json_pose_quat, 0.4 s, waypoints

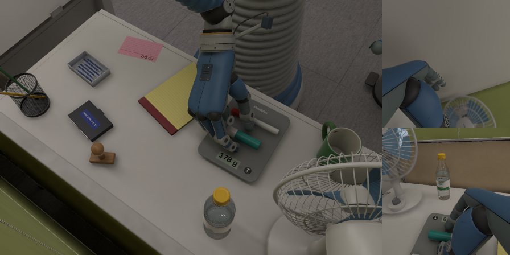R 657 -239 44, 36 40 -85, 71 -71 -3, 24, tips 26 40 198, 28 109 199, 11 71 110, -19 67 99. L 725 69 289, 64 -77 4, -76 -61 23, 154, tips 27 17 196, 37 -167 199, 7 -168 200, -22 -169 194. Camera 1070 -413 826, -50 6 -86, 17 99 -3
{"right": {"position": [0.657, -0.239, 0.044], "rotation": [0.120, -0.889, -0.365, -0.249], "gripper": 0.024, "thumb": [0.026, 0.040, 0.198], "index": [0.028, 0.109, 0.199], "middle": [0.011, 0.071, 0.110], "ring": [-0.019, 0.067, 0.099]}, "left": {"position": [0.725, 0.069, 0.289], "rotation": [0.381, 0.656, -0.222, 0.613], "gripper": 0.154, "thumb": [0.027, 0.017, 0.196], "index": [0.037, -0.167, 0.199], "middle": [0.007, -0.168, 0.200], "ring": [-0.022, -0.169, 0.194]}}

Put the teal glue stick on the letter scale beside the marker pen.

{"right": {"position": [0.657, -0.239, 0.061], "thumb": [0.026, 0.042, 0.197], "index": [0.027, 0.111, 0.199], "middle": [0.011, 0.071, 0.117], "ring": [-0.019, 0.065, 0.106]}, "left": {"position": [0.725, 0.068, 0.289], "thumb": [0.026, 0.017, 0.196]}}
